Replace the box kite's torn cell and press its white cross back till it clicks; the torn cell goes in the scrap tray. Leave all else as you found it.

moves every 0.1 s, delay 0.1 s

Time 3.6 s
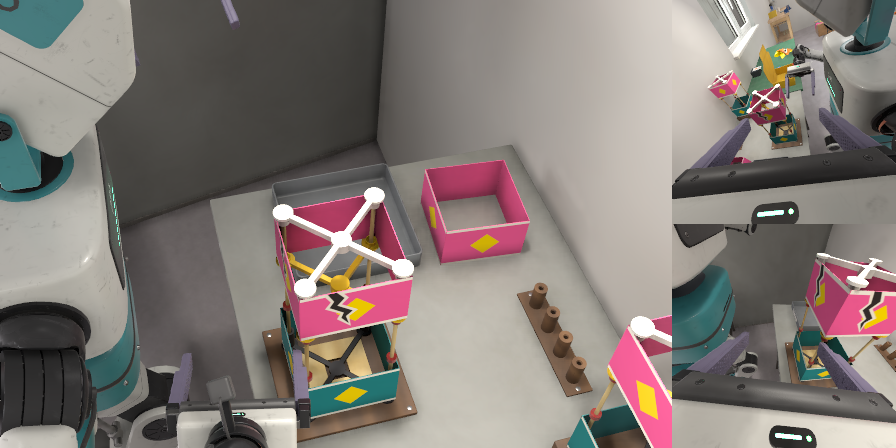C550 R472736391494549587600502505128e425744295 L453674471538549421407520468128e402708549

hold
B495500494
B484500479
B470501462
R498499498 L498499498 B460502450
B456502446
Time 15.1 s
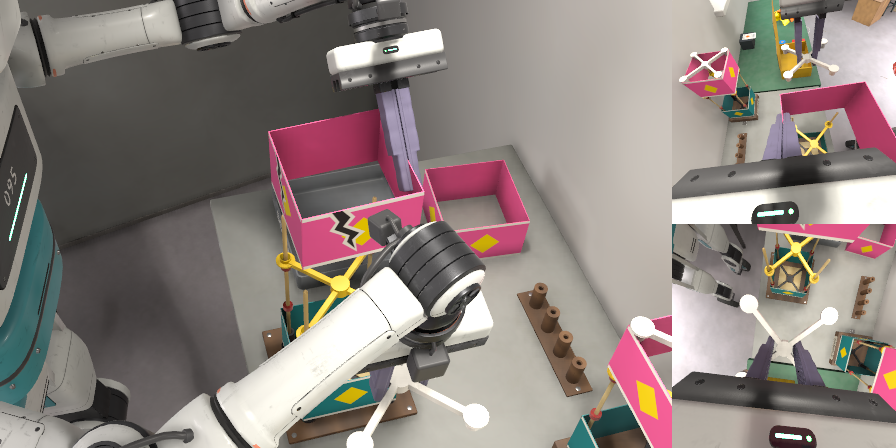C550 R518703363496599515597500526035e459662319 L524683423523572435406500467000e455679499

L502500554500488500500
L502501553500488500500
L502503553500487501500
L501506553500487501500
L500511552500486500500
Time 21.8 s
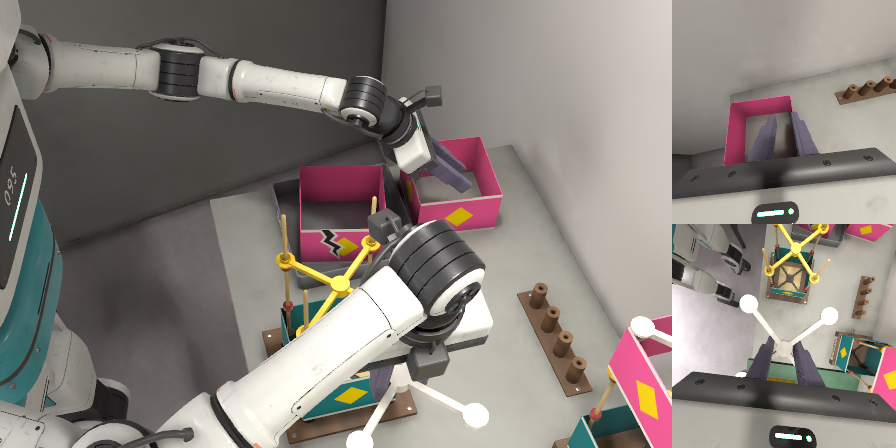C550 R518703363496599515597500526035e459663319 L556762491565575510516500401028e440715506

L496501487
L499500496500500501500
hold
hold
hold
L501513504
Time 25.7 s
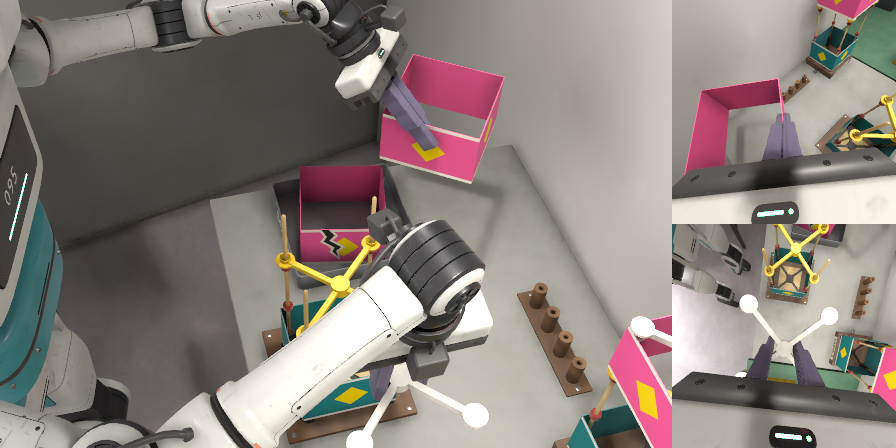C550 R518703363496599515597500526035e459663319 L536714468560576475461500408000e439700518

L476456476500516501500
L473460472500517500500
L470465469500518500500
L468472465500518500500
L466478462500519500500
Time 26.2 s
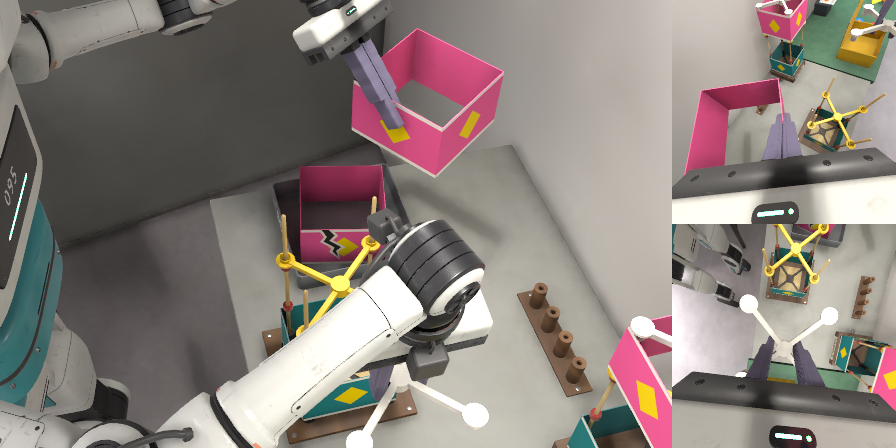C550 R518703363496599515597500526035e459663319 L521692453548577457434500425000e443690517

L465486459500519500500
L464493457499518501500e510502486
L464499456499517501500e510506484
L465504457500517500500
L466505457500517500500
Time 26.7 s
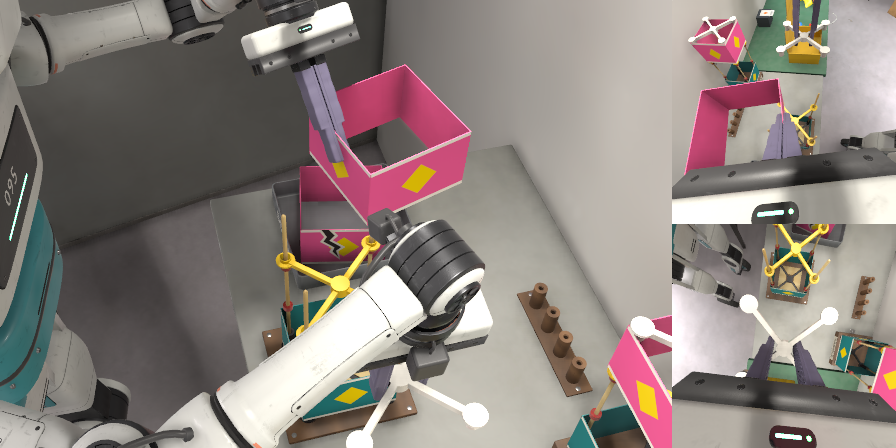C550 R518703363496599515597500526035e459663319 L501687430531577444412500452000e448689510

L468506459500516501500
L474505467500513501500
L481503477499509500500
L490501488
L497500497500501500500
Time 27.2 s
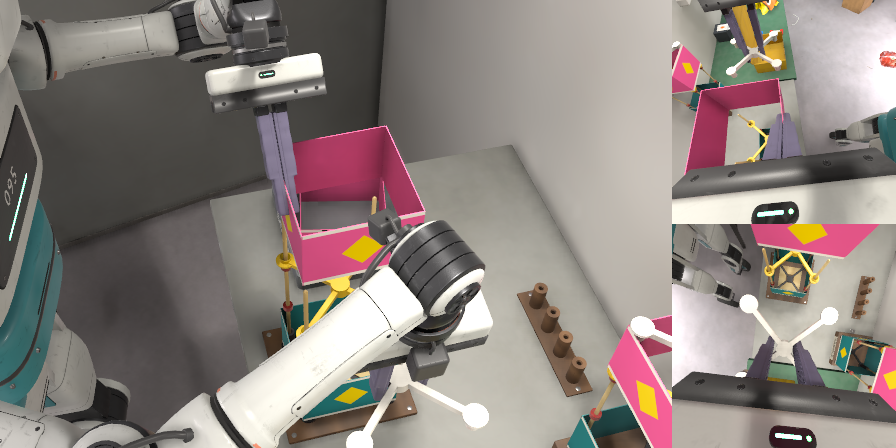C550 R518703363496599515597500526035e459663319 L487689412517576438403500474000e453691501

L500500500
hold
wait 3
L501500500
hold
hold
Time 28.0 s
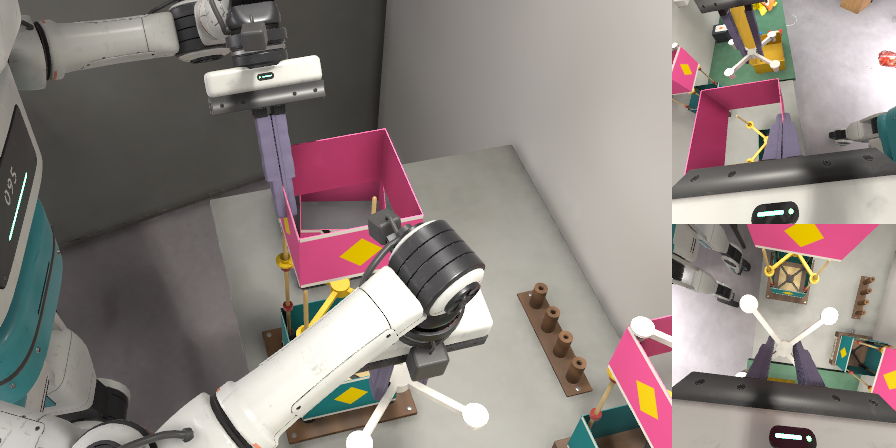C550 R518703363496599515597500526035e459663319 L487689412516577438403500474000e453691501

hold
L500514500
L499530501
L499538501
L500539501
L499536501
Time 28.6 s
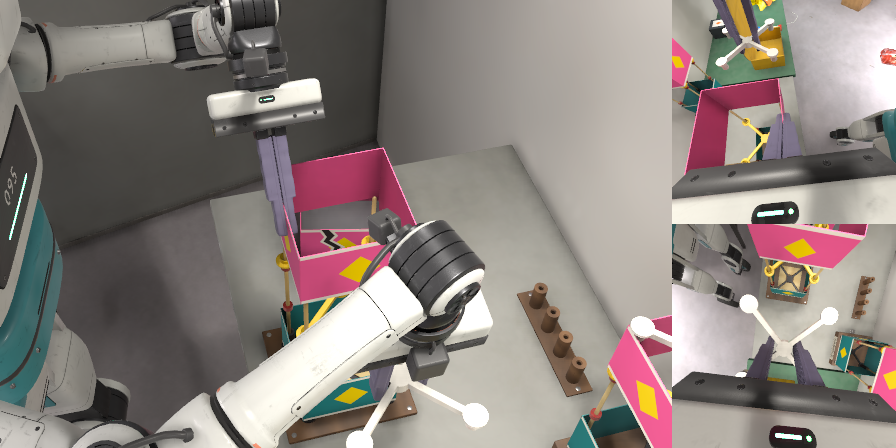C550 R518703363496599515597500526035e459663319 L487700412517577438403500474000e450698504

L499531501500501500500
L500523500
L500517500
L500509500
hold
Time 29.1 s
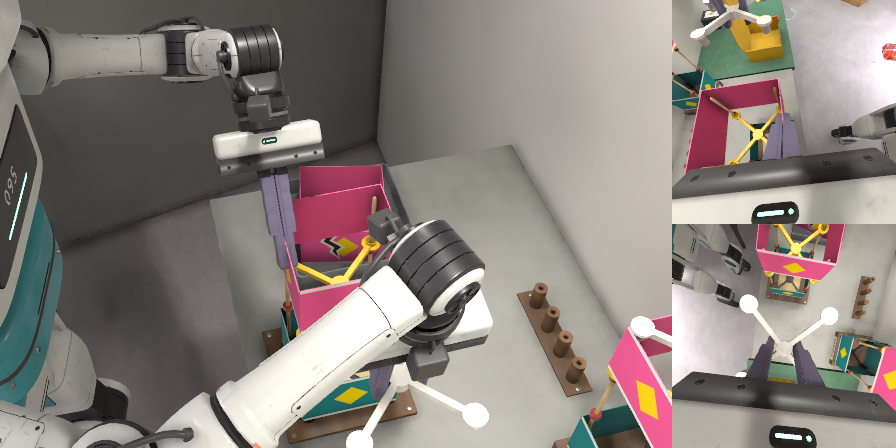C550 R518703363496599515597500526035e459662319 L487715412516577438403500475000e444707507

hold
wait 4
L500500499
L500502499500499500500
L500504499
L499506500
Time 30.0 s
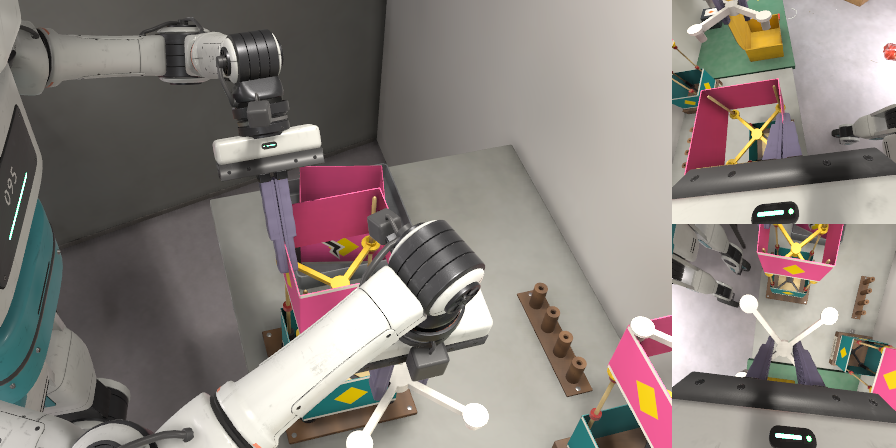C550 R518703363496599515597500526035e459663319 L487717412516577438403500474000e444707507

L500506500
L500505500
L500503500
hold
hold
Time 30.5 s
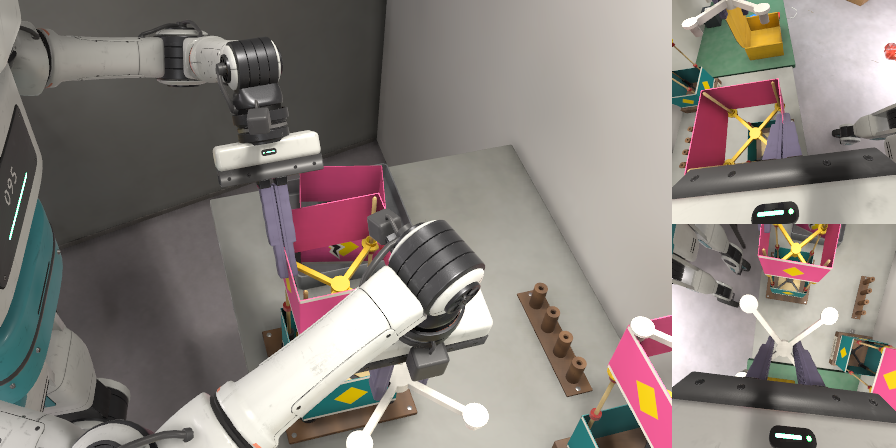C550 R518703363496599515597500526035e459662319 L487719412517577438403500474000e443708508

hold
hold
L500500500500500500516
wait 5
R498500507 L500493500
R495499519 L500480500e507493495
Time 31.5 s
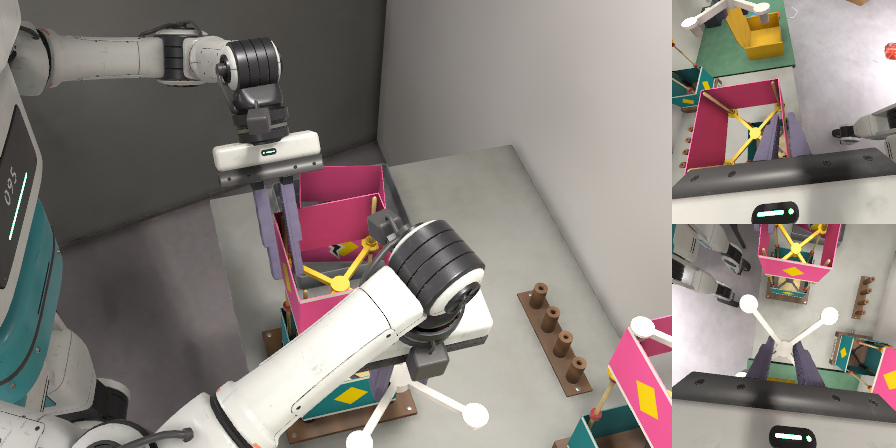C550 R518703363496599515597500526035e459663319 L487719412517577438403500474016e443709508

R492499532500500499500 L500469501
R490499542 L499463501
R488499546500500499500 L493466507500500500540
R487499548 L482474518500500500540
R487499548500500500500 L473484528500500500540
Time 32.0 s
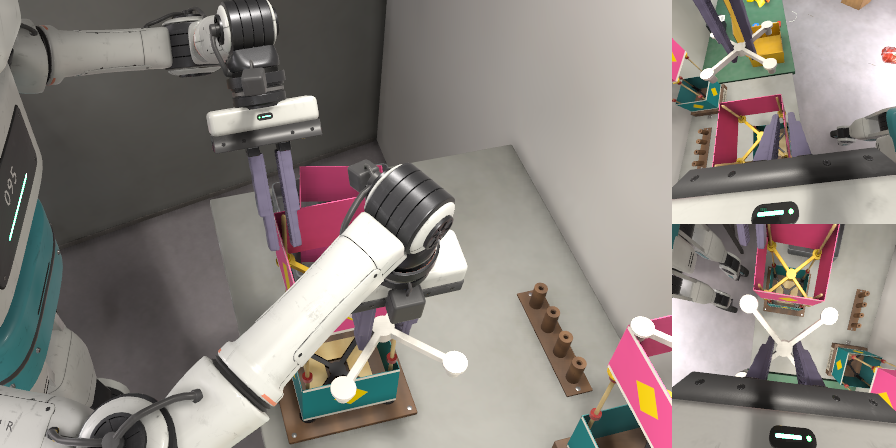C550 R513702381497599515597499526035e462662326 L485703413517577438403500474016e448701506

R487499548499500500500 L467493534500500500540
R488499548499500499500 L464498536500500500540
R488499547 L464499537500501500540
R489502542 L464499536500501501540
R492507534500500499500 L465499535500501501540
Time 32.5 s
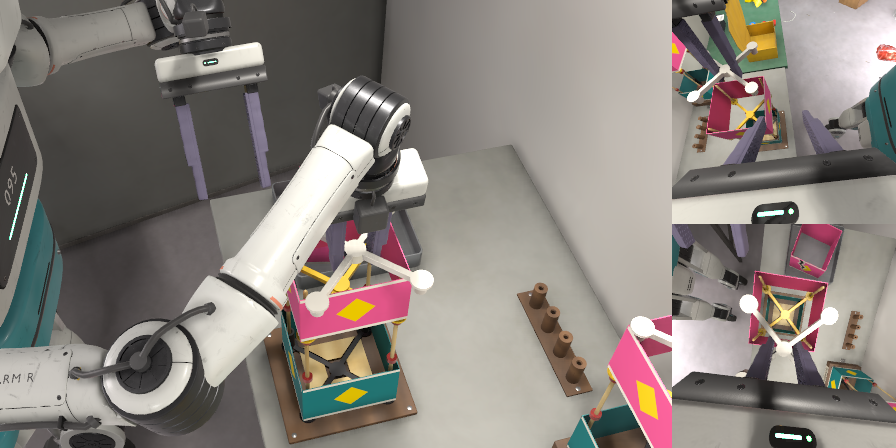C550 R506702410498599513597499526035e464660346 L466698433518576438403501474089e431700526

R495513523 L470500530500500501530
R497517512 L477500522e471500518
R499515504 L485500513501501501500
L494501506
hold
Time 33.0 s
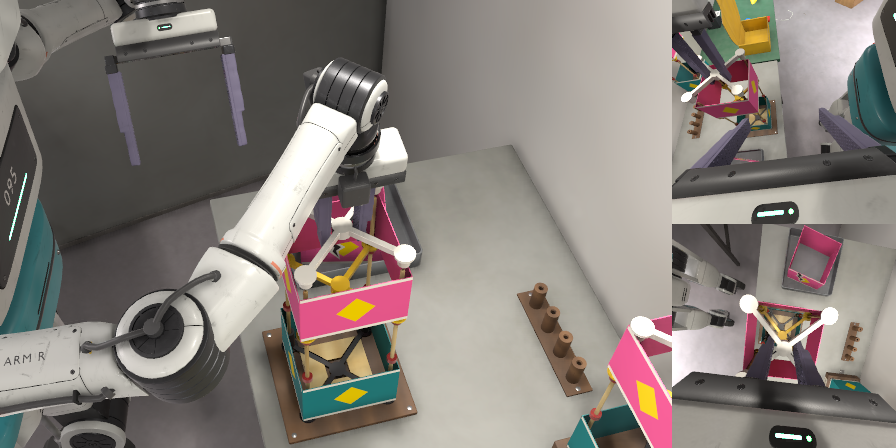C550 R503709419499599513597498526035e465663350 L453698445517576438403501474128e418700534

L500500500
R500500500
hold
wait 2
R500501500
R499503499499501500500
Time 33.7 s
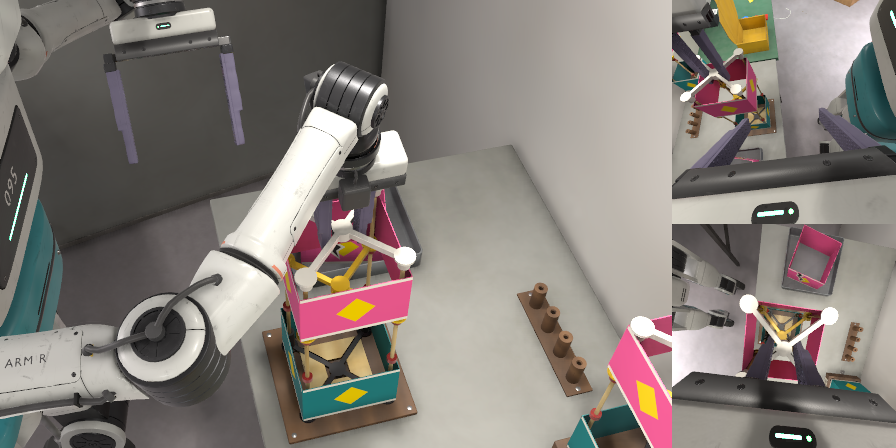C550 R504709419499599513597498526035e465663350 L453698446516577438403500474128e418699535

R499507499
R500510500
R500509500
R500507500
R500504500
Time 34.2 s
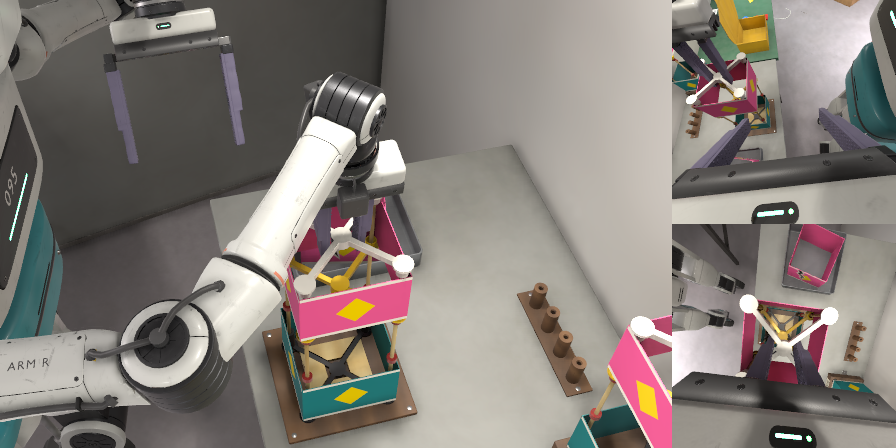C550 R503713419499599512597498525035e465665349 L453698445517577438403500474128e418699535

hold
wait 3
R500503500
R500507500
R500508500
R500510501
